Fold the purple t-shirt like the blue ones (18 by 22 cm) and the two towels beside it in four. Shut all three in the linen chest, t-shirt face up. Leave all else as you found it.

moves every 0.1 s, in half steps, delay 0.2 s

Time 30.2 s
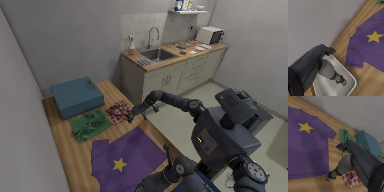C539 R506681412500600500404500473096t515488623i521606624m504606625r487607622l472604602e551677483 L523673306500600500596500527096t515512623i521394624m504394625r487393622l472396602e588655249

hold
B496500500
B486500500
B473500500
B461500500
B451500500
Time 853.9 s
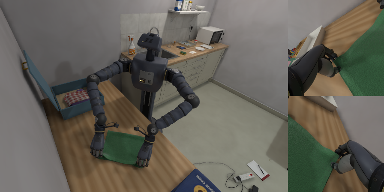C539 R451713365498599490502490401026t516526624i521568625m504567625r488564622l472565609e421640463 L516713355498599490539510591027t515474624i520432625m504433625r487435622l472433610e591635418

R495498485t500502500 L498498486
R494496487 L501498486i500501500
R495496488 L501496486e492494499
R496492490 L502492487
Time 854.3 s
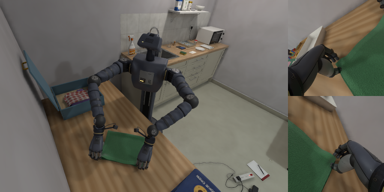C539 R450712362498599490502490401023t515527625i521566625m504566625r488567622l472568609e423640462 L515712352498599490539510591024t515473625i521434626m504434625r487434621l473432609e590635418

R496488490502500499500 L501488492502500499500
R496486493 L501486492
R499486496 L500486494
R497486497501500502500 L500486497
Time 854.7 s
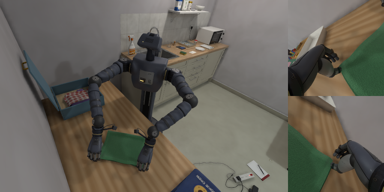C539 R449710360499600490502490400023t515528625i521566625m504566625r488567622l472568609e424640461 L516711349499600491539509592024t515473625i521434625m504434625r487434621l473432609e588633417

R499488498 L500488497
R500492500 L500490500501500502500
R500494500 L500494500
hold
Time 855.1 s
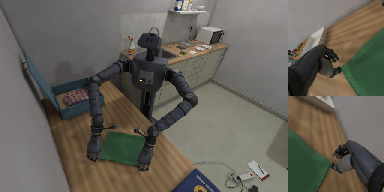C539 R449708359498600491502491400023t515528625i521566625m504566625r488567622l472568609e425639461 L516708348499600491539509592024t515473625i521434625m504434625r487434621l473432609e589632417

hold
hold
R505494509502494499500t500491500i500509500m500508500r500508500l500508500 L501494504502506499500t500508500i500491500m500492500r500491500l500491500
R509484519503488500500t500485500i500515500m500514500r500512500l501512500 L502486509502512499500t500514500i500485500m500486500r500487500l501488500
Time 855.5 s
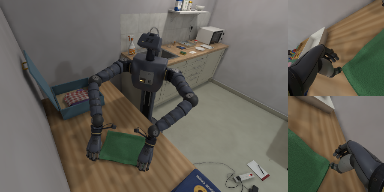C539 R448707359498600491502491400023t515528625i521566625m504566625r488567622l472568609e425639461 L516707348498600491539509592024t515473625i521434625m504434625r487434621l473432609e589632417

R512474529503480500500r500512500 L503478513502518499500i500487500r500487500
R514470538503474500500i500507500r500508500l501506500 L504472517503522497500l500493500
R516468539504472502500l500504500 L504470517504524499500
R517468538506472500500 L504472517504526499500
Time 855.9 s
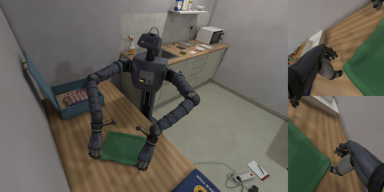C539 R451703364499600493514493401049t515515625i521579625m504579625r488578622l473580609e421637463 L516704350499600493549507587049t515485625i521421626m504421625r487421621l473420609e591631418

R518468540506472500500e477480520 L506472516504526499500e517486504
R518466540504472499500e479482518 L506472516504524499500
R516468539504472499500e479488521 L506472519504524499500
R516468539506472500500 L503472519503524497500
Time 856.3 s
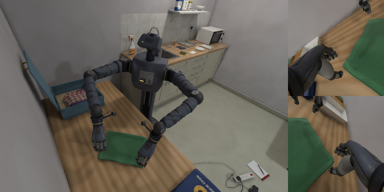C539 R455695374500600496537496407052t515513625i521580625m504580625r488581622l473583609e413633469 L517697355499600496566504575052t515487625i521420626m504420625r487419621l473418609e597627419

R514472535506474500500 L503474516503522497500
R512476529503478500500 L503478513504520499500
R511482522503484500500 L504484507504514499500
R507488515503490500500 L502490506502510499500
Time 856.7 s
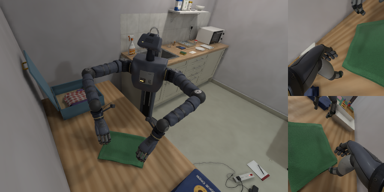C539 R458690381500600499553499415052t515513625i521580625m504580625r488581622l473583609e411631472 L518692358500600499577501564052t515487625i521420626m504420625r487419621l473418609e599627420

R504494507 L501494504
R500498503
L500500500
hold
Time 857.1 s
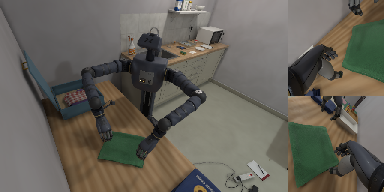C539 R459687384500600500558500419052t515513625i521580625m504580625r488581622l473583609e409631473 L519690359500600500581500559052t515487625i521420626m504420625r487419621l473418609e601627421

hold
hold
R511500506500492500500t500492500i500508500m500508500r500508500l500508500 L490500501500506500500t500508500i500492500m500492500r500492500l500492500
R522502516500486500500t500491500i500509500m500510500r500509500l500509499 L479500503500512500500t500509500i500491500m500491500r500490500l500491499
R532504525500480500500i500508500 L467504502500518500500i500492500m500492500
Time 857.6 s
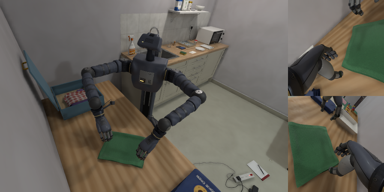C539 R460687384500600500560500420055t515512625i521582625m504581625r488582622l473585609e409631473 L518690359500600500582500557055t515488625i521418626m504418625r487418621l472415610e600628420

R537506531500472500500 L459506501500524500500l500498499
R542510533500470500500m500501500 L454508502500526500500
R542514530500470500500e506510492 L456512504500526500500
R539516527502470499500e509512489 L457514505500526500500
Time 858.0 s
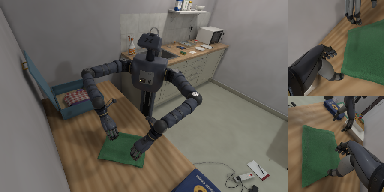C539 R467688390499600500572500431070t515504625i521589625m504590625r488590622l474588609e409633474 L511691360500600500589500545070t515495625i521411626m504411625r487410621l473412609e595631419

R538520525502470499500e508516491 L457514505500526500500
R535522525500470500500 L457518503500526500500
R534522524500470500500 L457518503500526500500
R533526519500472500500 L459522504498526501500
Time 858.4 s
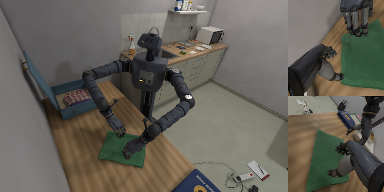C539 R475693396500600500586500450070t515504625i521589625m504590625r488590622l474588609e411636472 L501694361500600500597500526070t515496625i521411626m504411625r487410621l473412609e584636417

R534532515500474500500 L457530505500524503500
R535538512500476500500 L459536504501522502500
R531542508500480500500 L461538504498522501500
R525542505500482500500 L467536505498518501500
